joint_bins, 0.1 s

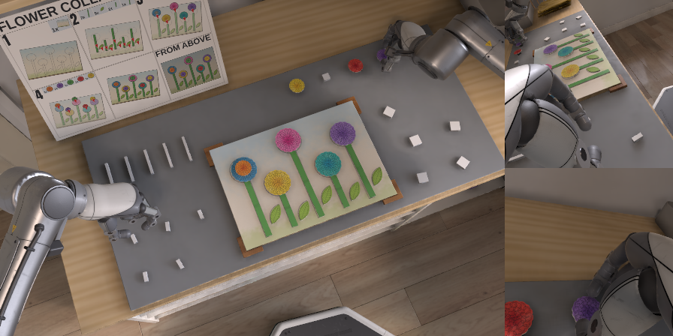R joints 72 58 -64 74 -117 58 -113, 792 -260 30, 11 26 -96, 92 -40 0, 16, tips 16 28 123, 18 72 124, 7 47 80, -11 44 71. L joints 68 93 -55 108 141 -80 -43, 484 362 150, -28 -5 -96, -18 98 0, 9, tips 17 -33 122, 18 -69 124, 7 -47 80, -11 -43 71. Torso joints 579. Base. Camera 250 194 1089, 31 -7 -95, -24 -97 0

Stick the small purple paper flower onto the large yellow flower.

128 128 128 128 128 128 128 31 128 128 128 128 128 128 128 128 128 128 128 128 128 128 128 128 128 128 128 22 128 128 128 128 128 128 128 128 128 128 128 128 128 128 128 128
